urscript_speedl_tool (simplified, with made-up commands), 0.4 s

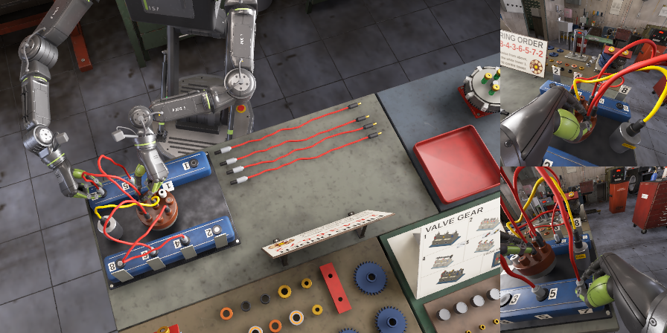R -457 1372 514, 71 71 0, -2 2 -100, 3, tips 16 36 123, 15 62 125, 7 45 62, -10 43 56, -22 42 51. L -309 1309 475, -42 71 -56, -80 1 61, 2, tips 16 -35 123, 16 -58 125, 6 -45 62, -10 -43 56, -22 -42 50. Base. Camera 1458, 0 92 40, 100 0 0

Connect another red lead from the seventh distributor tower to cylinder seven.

right: speedl(in_tool([0.000, -0.001, -0.001, 0.00, 0.00, 0.00]), a=5)
right: rq_move(235)
right: set_thumb([-0.003, -0.028, 0.006])
right: set_index([-0.001, 0.026, 0.006])
right: set_middle([0.000, 0.000, 0.000])
right: set_ring([0.000, 0.000, 0.000])
right: set_little([0.000, 0.000, 0.000])
left: speedl(in_tool([0.000, 0.000, 0.000, 0.00, 0.00, 0.00]), a=5)
left: rq_move(230)
left: set_thumb([-0.003, 0.036, 0.008])
left: set_index([-0.004, -0.040, 0.008])
left: set_middle([0.000, 0.000, 0.000])
left: set_ring([0.000, 0.000, 0.000])
left: set_little([0.000, 0.000, 0.000])
set_base([0.000, 0.000, 0.000])
